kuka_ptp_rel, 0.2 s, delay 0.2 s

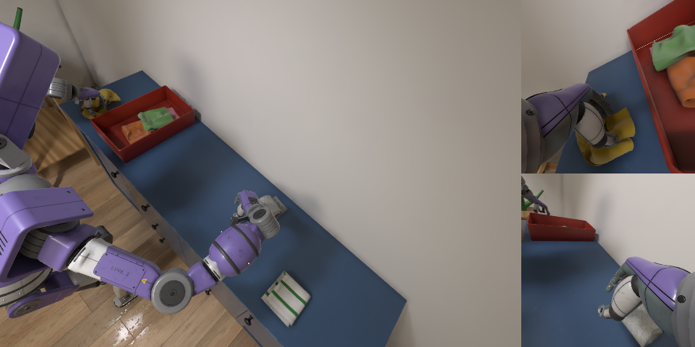R joints 73 67 -35 72 112 -80 -43, 504 -387 143, -15 28 -95, 73 68 9, 17, tips 15 24 124, 15 70 126, 6 43 74, -10 40 66. L joints 79 94 -78 121 38 -48 74, 423 428 49, 1 0 -100, -93 -37 -1, 36, tips 15 -21 124, 24 -72 125, 6 -72 125, -10 -41 66. Torso joints 419. Base. Camera 180 -614 1000, 49 26 -83, 67 -73 16

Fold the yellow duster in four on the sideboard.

R: GRIP(17.0)
L: PTP_REL {A1 -0.65, A2 -0.64, A3 -0.61, A4 -0.65, A5 -1.45, A6 0.64, A7 1.09}
L: GRIP(35.9)
